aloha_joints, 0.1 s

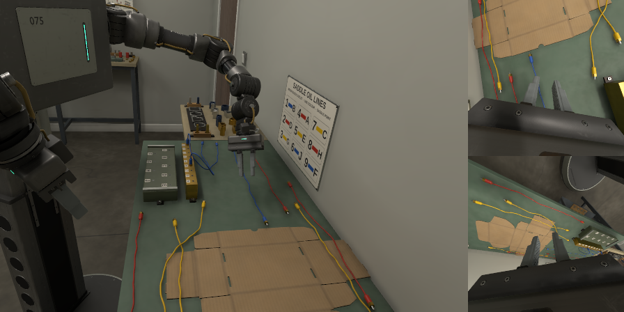R joints 122 66 -123 125 -56 12 81, 442 -324 1189, 14 38 -91, -94 34 0, 26. L joints 76 43 -97 91 -42 -3 45, 595 208 1018, 27 -46 -84, -96 -8 -26, 27. Torso joints 922. Base. Camera 791 -626 1496, -25 86 -44, 94 32 9
[1.322, 0.748, -1.694, 1.594, -0.729, -0.044, 0.781, 0.24, 2.124, 1.150, -2.154, 2.190, -0.969, 0.216, 1.412, 0.23, 0.922, 0.000, 0.000, 0.000]

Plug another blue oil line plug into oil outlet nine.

[1.301, 0.624, -1.646, 1.414, -0.788, -0.018, 1.087, 0.24, 2.126, 1.150, -2.154, 2.189, -0.970, 0.219, 1.412, 0.23, 0.921, 0.000, 0.000, -0.001]
